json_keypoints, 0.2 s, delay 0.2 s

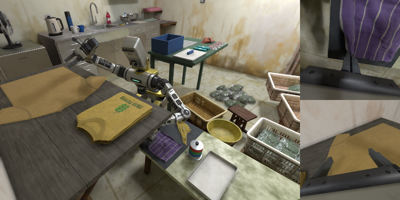R 515 -226 640, 81 -35 -46, -39 -92 1, 110. L 371 309 56, 1 3 -100, 21 98 3, 3. Base. Camera 1018 773 1003, -68 -47 -56, -56 83 -2
{"right": {"points": [417.3, -183.8, 695.8, 540.4, -166.3, 639.5, 489.5, -285.9, 641.0]}, "left": {"points": [370.3, 305.8, 175.5, 373.7, 320.4, 55.9, 368.9, 298.2, 55.2]}, "base": [0.0, 0.0, 0.000]}

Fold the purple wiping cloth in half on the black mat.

{"right": {"points": [417.3, -183.8, 695.7, 540.4, -166.3, 639.5, 489.5, -285.9, 640.9]}, "left": {"points": [387.0, 373.9, 190.5, 392.2, 399.6, 72.7, 386.8, 374.5, 69.9]}, "base": [0.1, -0.1, 0.000]}
